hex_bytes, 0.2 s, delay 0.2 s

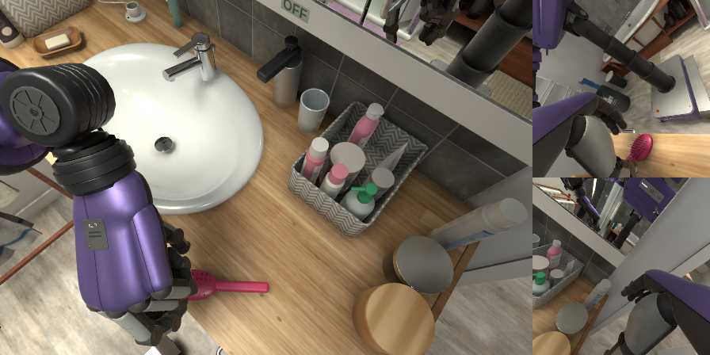R 398 389 10, 0 100 0, 66 0 75, 168, tips 26 -18 216, 37 182 218, 7 183 219, -22 184 213, -49 181 180. L -150 561 67, 36 93 -2, 5 0 100, 80, tips 26 -29 218, 41 -135 219, 11 -135 219, -17 -70 116, -37 -68 104. Camera 660, 3 90 43, 100 -3 0

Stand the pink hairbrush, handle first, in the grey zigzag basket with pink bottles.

8008008008008008000008008008008008008008008008008008008008008008008097EF8558008008008847FE7E480080080080080080F800800800800800800800
